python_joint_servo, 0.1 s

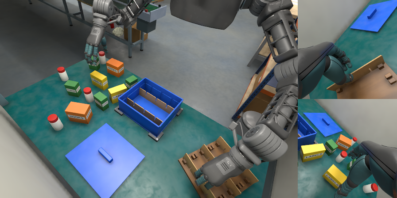R joints -9 38 12 131 40 -83 10, 438 -339 181, 1 0 -100, 99 15 1, 96, tips 15 -12 123, 21 106 124, 4 106 125, -13 107 122. L joints 52 41 -55 65 75 -50 -24, 677 296 83, 0 0 -100, -82 57 0, 16, tips 14 -31 124, 24 -62 125, 6 -62 125, -10 -40 66. Torso joints 399. Base. Camera 922 167 630, -61 -27 -74, -48 87 8
right.servo_j([-0.156, 0.666, 0.208, 2.295, 0.695, -1.447, 0.168])
right.gripper.move(0.096)
right.move_thumb(0.015, -0.012, 0.123)
right.move_index(0.021, 0.106, 0.124)
right.move_middle(0.004, 0.106, 0.125)
right.move_ring(-0.013, 0.107, 0.122)
left.servo_j([0.902, 0.710, -0.955, 1.132, 1.317, -0.874, -0.422])
left.gripper.move(0.016)
left.move_thumb(0.014, -0.031, 0.124)
left.move_index(0.024, -0.062, 0.125)
left.move_middle(0.006, -0.062, 0.125)
left.move_ring(-0.010, -0.040, 0.066)
torso.move(0.399)
base.move(0.000, 0.000, 0.000)

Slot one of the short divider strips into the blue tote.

left.servo_j([0.883, 0.693, -0.954, 1.102, 1.319, -0.848, -0.448])
left.gripper.move(0.007)
left.move_thumb(0.015, -0.036, 0.124)
left.move_index(0.024, -0.058, 0.125)
left.move_middle(0.006, -0.059, 0.125)
